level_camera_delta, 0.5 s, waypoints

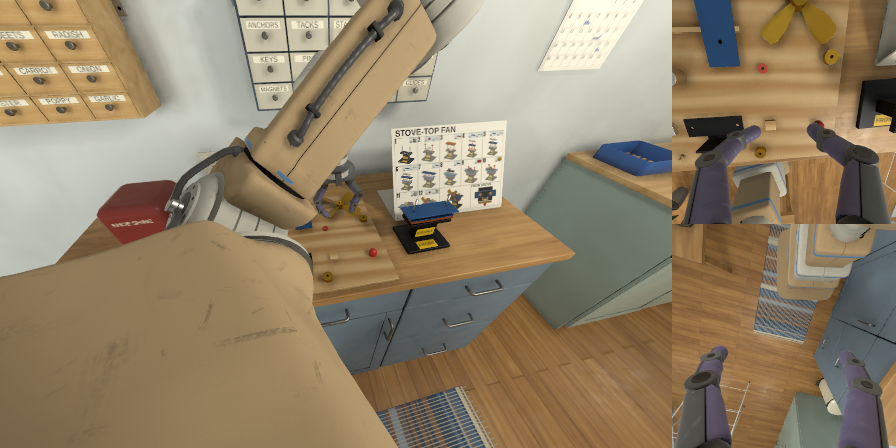R 328 266 -132, 0 100 0, -42 0 91, 126, tips 0 -74 146, 0 74 147. L 7 378 472, 7 100 3, 98 -8 19, 54, tips 0 35 146, 0 -35 147. Base. Head 65 42. Camera 520, 0 67 74, 100 0 0

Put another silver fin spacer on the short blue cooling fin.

R500500500 L355523485496415515499t500501500i500500500 B500500499
